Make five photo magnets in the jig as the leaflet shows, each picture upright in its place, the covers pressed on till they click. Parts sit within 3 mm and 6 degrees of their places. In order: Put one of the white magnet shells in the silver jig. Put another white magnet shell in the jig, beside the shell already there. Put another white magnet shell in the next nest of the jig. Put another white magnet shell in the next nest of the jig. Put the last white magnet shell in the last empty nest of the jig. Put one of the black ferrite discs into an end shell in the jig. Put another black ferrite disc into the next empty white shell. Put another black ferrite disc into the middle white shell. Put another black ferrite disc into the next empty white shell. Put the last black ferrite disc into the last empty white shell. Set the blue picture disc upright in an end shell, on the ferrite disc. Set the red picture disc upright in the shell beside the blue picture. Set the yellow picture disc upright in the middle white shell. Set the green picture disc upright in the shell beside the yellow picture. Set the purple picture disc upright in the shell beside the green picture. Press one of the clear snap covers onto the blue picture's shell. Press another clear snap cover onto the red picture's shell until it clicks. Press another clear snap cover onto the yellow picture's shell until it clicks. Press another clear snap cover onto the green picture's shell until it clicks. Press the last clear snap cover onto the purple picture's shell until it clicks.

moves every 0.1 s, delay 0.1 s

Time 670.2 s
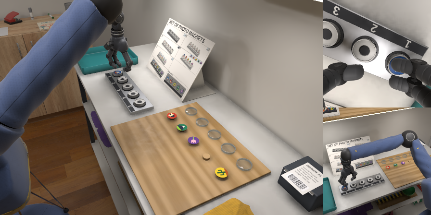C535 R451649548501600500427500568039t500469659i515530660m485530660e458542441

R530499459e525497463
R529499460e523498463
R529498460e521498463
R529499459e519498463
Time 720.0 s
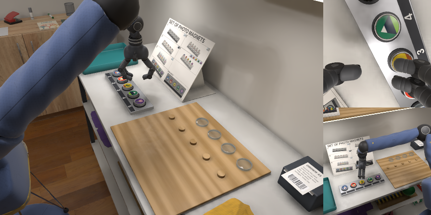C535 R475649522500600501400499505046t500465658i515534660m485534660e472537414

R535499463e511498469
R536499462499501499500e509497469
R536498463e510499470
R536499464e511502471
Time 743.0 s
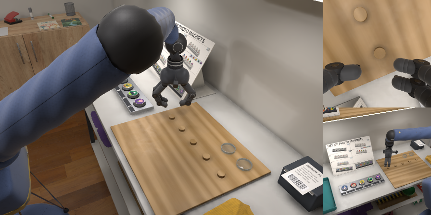C535 R516649467499600501400499506047t500465658i515534660m485534660e486540363

R536498462499501499500
R536499462
R535499464e501504481
R536499463e500503483
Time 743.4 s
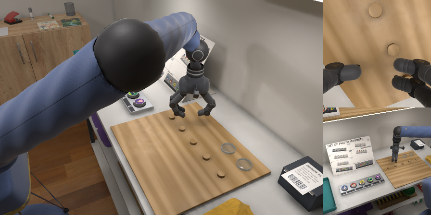C535 R532649450499600501400499507047t500465658i515534660m485534660e487542351

R536498462e501504484
R537499462e502506485
R536501463e503507487
R535504464e504509489
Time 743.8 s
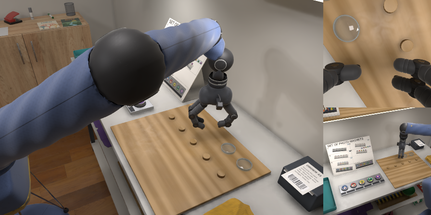C535 R549649433499600501400499507047t500465658i515534660m485534660e486544343

R530509469499501499500e505511491
R524514474e507513493
R514515485e507512496
R505514494e506510499
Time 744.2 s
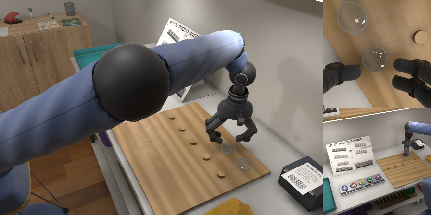C535 R561655420499600500400499508047t500465658i515534660m485534660e488547338

R500507500
hold
R498498501
hold
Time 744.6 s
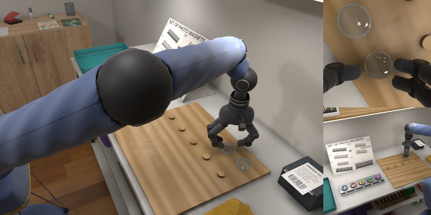C535 R562658419500600500400500508047t500465658i515534660m485534660e489549338

R499500500
R499504501
R498509501
R498509501
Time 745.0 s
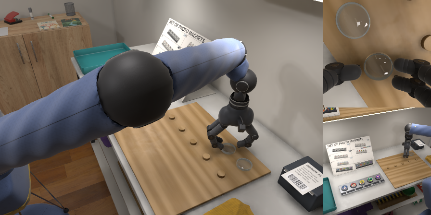C535 R562660419500600500400500508047t500465658i515534660m485534660e489550338

R499506500
R499502500
hold
Rt500503500i500496500m500496500
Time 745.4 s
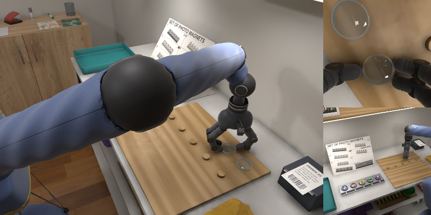C535 R562663419500600500400500508047t500465658i515534660m485534660e490552338

Rt500504500i500495500m500495500
Ri500495500m500495500
Rt500501500i500499500m500499500
Rt500503499i500499499m500499499
Rt500504499i500498499m500498499
hold
Rt500504499i500497499m500497499
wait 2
R499491500
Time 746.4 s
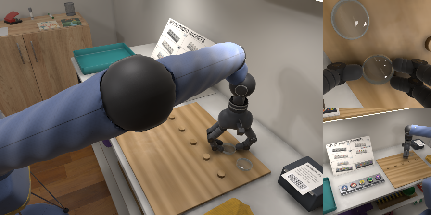C535 R562662419500600500400500508042t500467659i515531660m485531660e490552337

R497482502
R489475509
R481472517t500504498i500496498e493487507
R472477526e493487510
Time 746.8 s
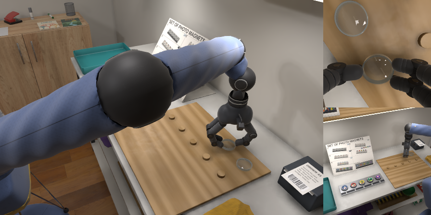C535 R560656421500600500400500508041t500468659i515531660m485531660e489549338

R465485533t500506498i500495498m500496499e496491512
R462491535500499500500e499494513
R461495535e500497513
R461498534e501498515
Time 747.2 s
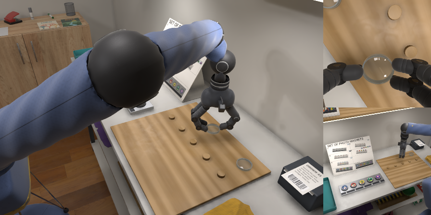C535 R547649434501600500400501507041t500468659i515531660m485531660e486543342

R462499534e502499517
R462498535e502499518
R461498536e501499520
R461498535e501499521
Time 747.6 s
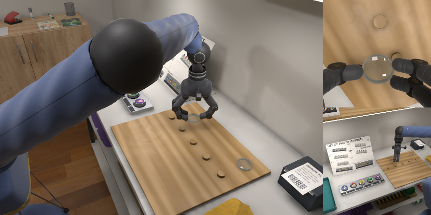C535 R530649449501600500400501507041t500468659i515531660m485531660e486541350

R461498535501499501500e501499523
R462499535e501500524
R462499535e500500526
R462499535
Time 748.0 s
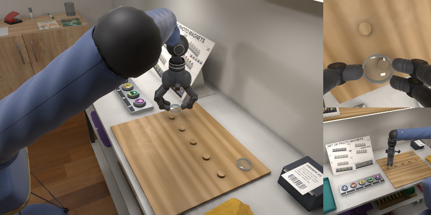C535 R514649465501600500400501506041t500468659i515531660m485531660e485539360

R462499535
R461499535500499500500
R461498535e496498531
R461498535e495498531
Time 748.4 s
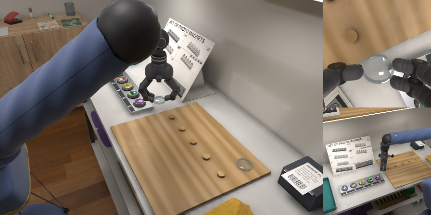C535 R497649480501600500400501506041t500468659i515531660m485531660e484539373

R462499535e495500532
R462500535501499501500e495502532
R462501534e494503533
R466505530e496505531
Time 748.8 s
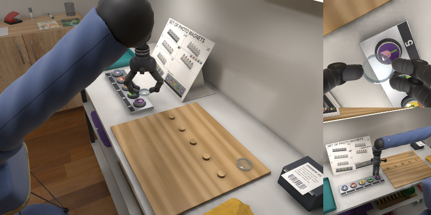C535 R481649496501600500400501505041t500468659i515531660m485531660e481537388

R472510525e498508527
R482512516
R492512506
R498507501
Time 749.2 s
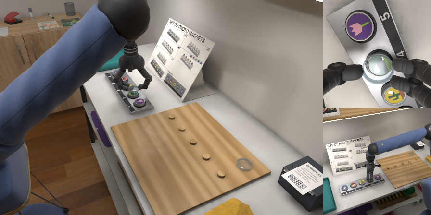C535 R469653507501600500400501505041t500468659i515531660m485531660e479539400

hold
hold
hold
hold
R499501500
